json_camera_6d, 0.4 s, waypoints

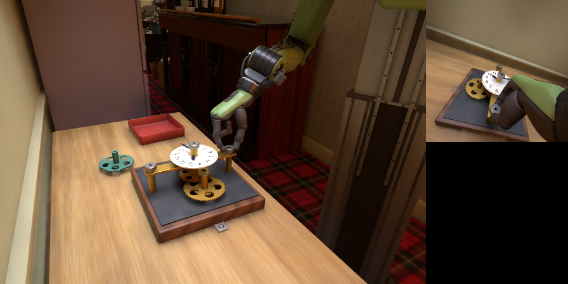R 40 11 706, 5 97 23, -97 10 -23, 8, tips 14 31 123, 15 64 125, 6 45 63, -10 43 55. Base. Camera 430, 1 -90 -44
{"arm": {"position": [0.040, 0.011, 0.706], "rotation": [0.244, 0.216, -0.945, -0.968, 0.105, -0.226], "gripper": 0.008, "thumb": [0.014, 0.031, 0.123], "index": [0.015, 0.064, 0.125], "middle": [0.006, 0.045, 0.063], "ring": [-0.010, 0.043, 0.055]}, "base": [0.000, 0.000, 0.000]}

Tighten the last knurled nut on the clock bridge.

{"arm": {"position": [0.040, 0.011, 0.706], "rotation": [0.242, 0.219, -0.945, -0.969, 0.102, -0.224], "gripper": 0.014, "thumb": [0.014, 0.027, 0.124], "index": [0.015, 0.069, 0.125], "middle": [0.006, 0.045, 0.063], "ring": [-0.010, 0.043, 0.056]}, "base": [0.000, 0.000, 0.000]}
